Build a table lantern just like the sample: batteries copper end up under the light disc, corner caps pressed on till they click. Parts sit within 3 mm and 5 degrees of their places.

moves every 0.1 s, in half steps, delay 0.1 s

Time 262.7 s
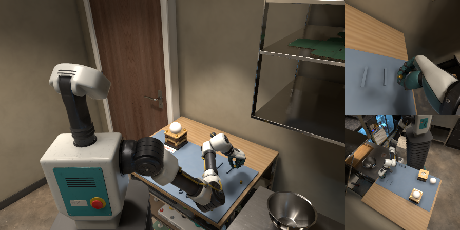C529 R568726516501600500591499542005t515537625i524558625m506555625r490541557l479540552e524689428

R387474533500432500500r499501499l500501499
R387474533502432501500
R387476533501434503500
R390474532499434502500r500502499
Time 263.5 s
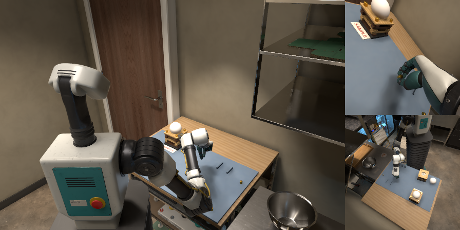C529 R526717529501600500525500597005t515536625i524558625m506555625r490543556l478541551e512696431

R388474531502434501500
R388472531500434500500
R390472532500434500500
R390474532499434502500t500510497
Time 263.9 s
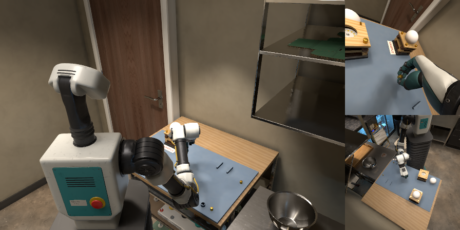C529 R505713535501600500481500598005t515536625i524558625m506555625r490543556l478541551e500698441

R390474530499436502500
R390474532500434500500
R388472531500434500500
R390474530500434500500
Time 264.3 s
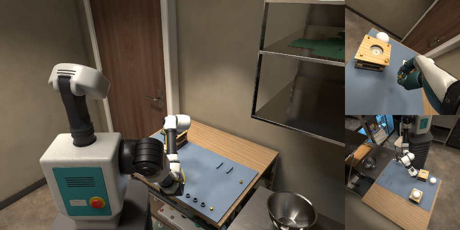C529 R483708542500600500441500580005t514537625i524558625m506555625r490543556l478541551e486695455

R389472529500434500500
R390474530500434500500
R401482526500442500500
R421502520500454500500
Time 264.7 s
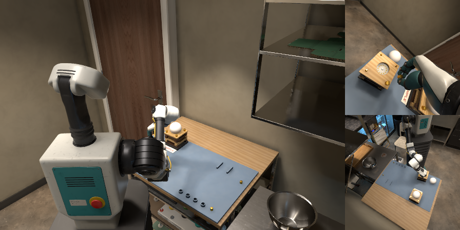C529 R462704549500600500412500547005t514537625i524558625m506555625r490543556l478541551e472686469

R449524512500470500500
R476542505
R494538499
R499522497
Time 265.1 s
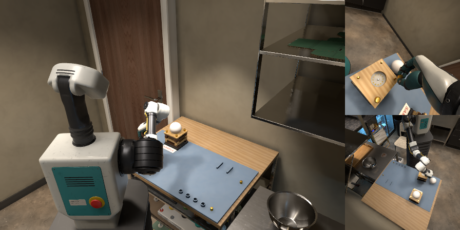C529 R451707552501600500403501525005t514537625i524558625m506555625r490543556l478541551e465680474

R499502497
hold
hold
R496498498
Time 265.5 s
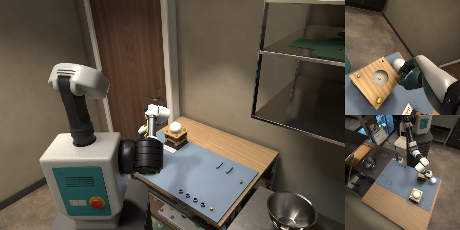C529 R451711552500600500403500526005t514537625i524558625m506555625r490543556l478541551e465681473

R498502499
R500506500502498501500
R500508500
R500508500
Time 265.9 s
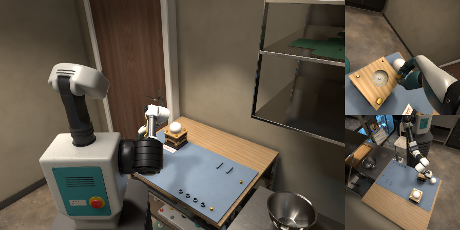C529 R451711552500600500403500525005t514537625i524558625m506555625r490543556l478541551e465682473

R498506499499500502500
R499504497
R497504497500500500500
R497506497
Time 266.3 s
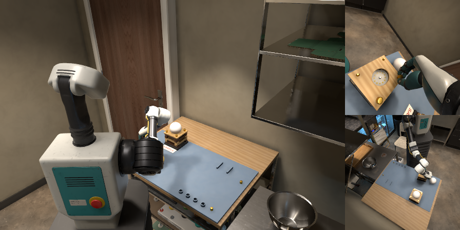C529 R451713552499600500403499525005t514537625i524558625m506555625r490543556l478541551e466682473

R496506498
R498504499
R499504497
R499496497
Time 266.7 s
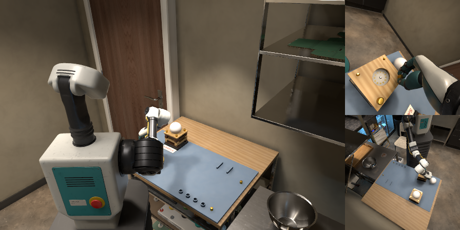C529 R451715552499600500403499525005t514537625i524558625m506555625r490543556l478541551e466682473

hold
hold
Rt500509497i499494498
hold
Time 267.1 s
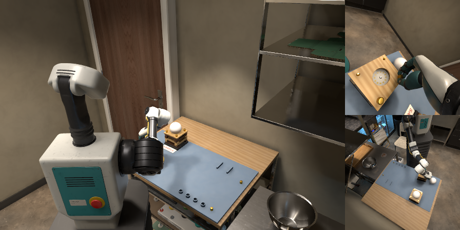C529 R451715552499600500403499525005t514537625i524558625m506555625r490543556l478541551e466682473

hold
Rt500507498i499495499m500497499
Rt500502500i500499500m500499500
Rt500499500i500501500m500501500
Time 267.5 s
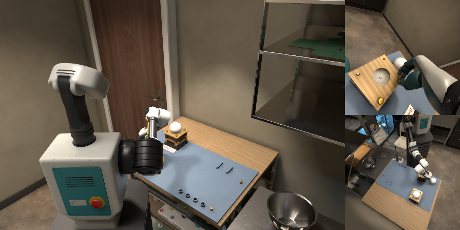C529 R451715552500600500403500525005t514536625i524557626m506555625r490543556l478541551e466682473

Rt500497500i500503500m500503500
Rt500496500i500505500m500504500
hold
Ri500501500m500503500r500499502l500499501
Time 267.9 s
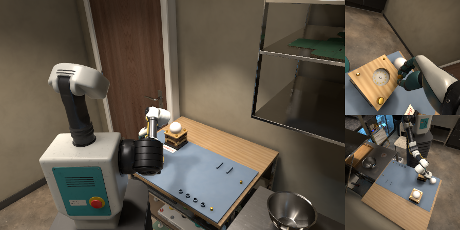C529 R451715552499600500403500525011t514533625i524560626m506558625r490543556l478541551e466682473

Rt501500500r500498504l500499503
Rr500497505
R498494499r500499506l501499505
R498492499
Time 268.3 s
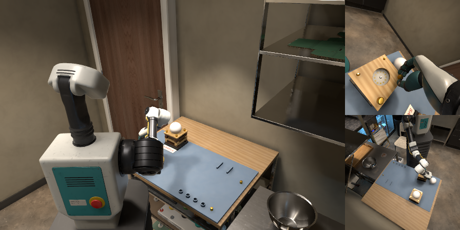C529 R451715552500600500403500525014t514532625i524562626m506561625r490541559l478540553e466682473

R498486499r500500504l500500503
R497484497t501507500i500494500m500495500r500499503l500499503
R497484497
R497486497t500507500i500493500m500495500
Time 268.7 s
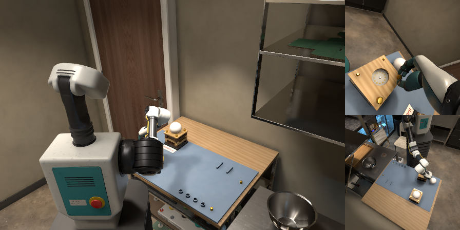C529 R451713552500600500403499525012t515533625i524560626m506560625r490540565l478540558e466682473

R498488499t500502499i499499499m500495500
R498492499m500495500
R498500499t500504499i499498499m500499499
R499506497t501511497i499494499m500498498r500501499l501501499
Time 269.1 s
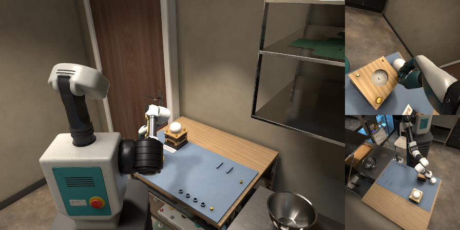C529 R451711552499600500403499525001t515539624i523556625m506553626r490540566l478539559e466681474

R499508497t502518494i499490497m500496496r500500497l501501498
R497510497t502520492i498489496m500493496l501501497
R499514497r500500497
R497518497r500500497l500500498
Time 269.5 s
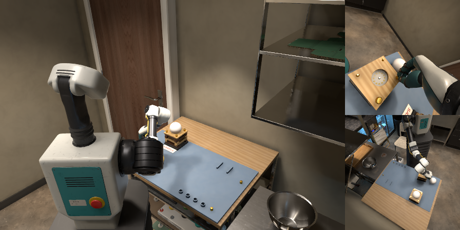C529 R451712552499600501403499525000t515544623i524553625m506552624r490540563l479540557e466681474

R498498499500500500500r500500497l500500498
Rr500500497l500500498
Rr500501497l500501498
Rl500501498
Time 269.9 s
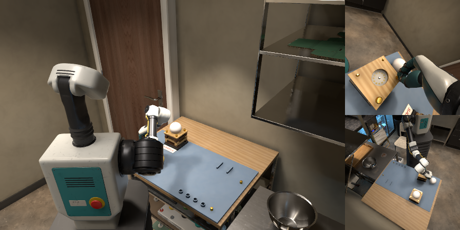C529 R451712552499600501403499525000t515545623i524553625m507552623r490540560l479540554e466681474

Rr500501498l500501498
Rr500501498l500501498
R497498497
R497496497498500499500r499501499
R497492497t502515494i498491497m499495498r499501499
R502476496t502511496i498493498m499497499
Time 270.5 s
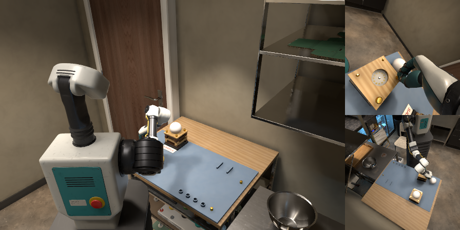C529 R451712552499600500403499525000t515545623i524553625m507552623r490542557l478542551e466681474

R508456492
R521454487502514501500t501505497i499498498m500500499r500500501l500500501
R537470481500530500500t500494500i500505499m500506500r500499502
R559492471500548500500t500485501i501511500m500512501r500499506l501497505
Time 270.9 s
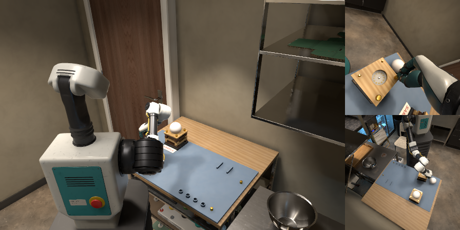C529 R453706551499600500404499527000t515545623i523552625m506552624r490542556l478542551e467681474

R576502466500558500500t500484502i501512501m500512502r500499505l501498507
R588508460500564500500i500508501
R589510461498564499500r500500502l500500504
R588510460499564497500t500498500r500500502
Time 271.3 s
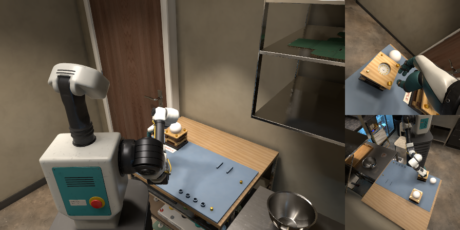C529 R469706544499600500423499564020t515530624i524565626m506565626r490541562l479540558e478693460

R588510460501564498500r500500502
R588510460501564498500r500500502
R590510459500564500500r500500502
R589510461498564499500
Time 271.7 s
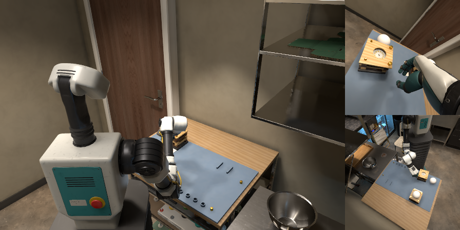C529 R485709538500600501452500588022t515529624i524565626m506566626r490541564l478539560e486698450

R589510461499564497500
R588510460501564498500
R588508460501564498500
R588510460500566500500
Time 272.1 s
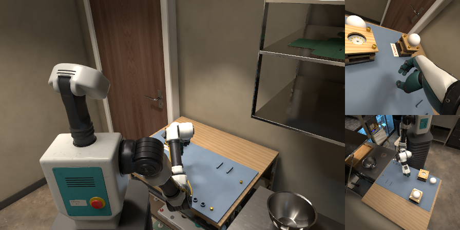C529 R503711530500600500494500600022t515529624i524565626m506566626r490541566l478539560e497701437

R589510463498566499500
R589510463500566500500
R589510463501566498500
R588510460501564498500
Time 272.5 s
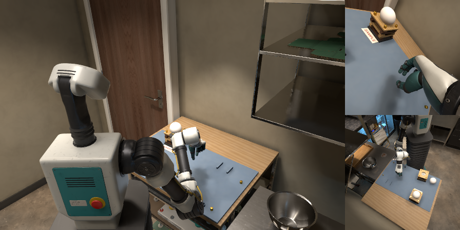C529 R520713523500600500537500593022t515529624i524565626m506566626r490541566l478539560e507699428

R589510461498564499500
R589508461498564499500
R589510461498566499500
R589510463501566498500
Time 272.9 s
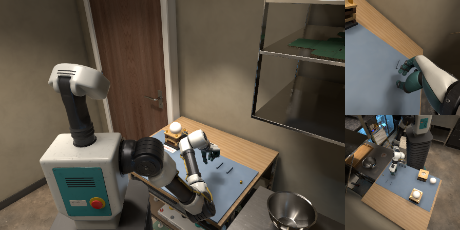C529 R538716515500600500573500569022t515529624i524565626m506566626r490541566l478539560e516695422

R589510463501564498500
R589508463499564497500
R589508461498566499500
R586508464500566500500
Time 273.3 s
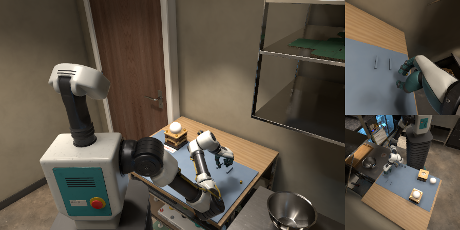C529 R558719507500600500596500526022t515529624i524565626m506566626r490541566l478539560e525689422

R584510463501564498500
R570520470501552498500
R552532477498538499500
R528544486498522499500
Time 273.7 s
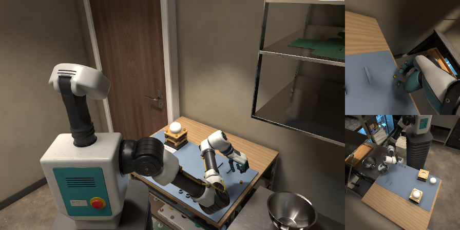C529 R572721501500600500600500490022t515529624i524565626m506566626r490541566l478539560e528686425

R510548493
R501534498
R498514499
R498500499
